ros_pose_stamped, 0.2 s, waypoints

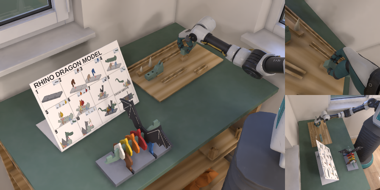R 516 -625 73, -5 -10 -99, 91 -43 0, 19, tips 15 27 124, 24 61 125, 6 61 125, -10 43 56, -22 42 51. Base. Camera 214 819 1152, 24 -68 -70, -93 -37 3
pose: {position: {x: 0.5160, y: -0.6249, z: 0.0726}, orientation: {x: 0.843, y: 0.535, z: -0.050, w: 0.030}}
gripper: {position: 0.0190}
thumb: {thumb_x: 0.0150, thumb_y: 0.0272, thumb_z: 0.1240}
index: {index_x: 0.0241, index_y: 0.0611, index_z: 0.1250}
middle: {middle_x: 0.0062, middle_y: 0.0613, middle_z: 0.1253}
ring: {ring_x: -0.0100, ring_y: 0.0433, ring_z: 0.0558}
little: {little_x: -0.0218, little_y: 0.0415, little_z: 0.0514}
base: {forward: 0.0000, left: 0.0000, turn_left: 0.000}

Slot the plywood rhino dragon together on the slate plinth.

pose: {position: {x: 0.5136, y: -0.6215, z: 0.0989}, orientation: {x: 0.832, y: 0.552, z: -0.050, w: 0.031}}
gripper: {position: 0.0044}
thumb: {thumb_x: 0.0169, thumb_y: 0.0443, thumb_z: 0.1192}
index: {index_x: 0.0223, index_y: 0.0530, index_z: 0.1222}
middle: {middle_x: 0.0063, middle_y: 0.0536, middle_z: 0.1223}
ring: {ring_x: -0.0102, ring_y: 0.0437, ring_z: 0.0556}
little: {little_x: -0.0211, little_y: 0.0407, little_z: 0.0523}
base: {forward: -0.0001, left: -0.0001, turn_left: 0.000}
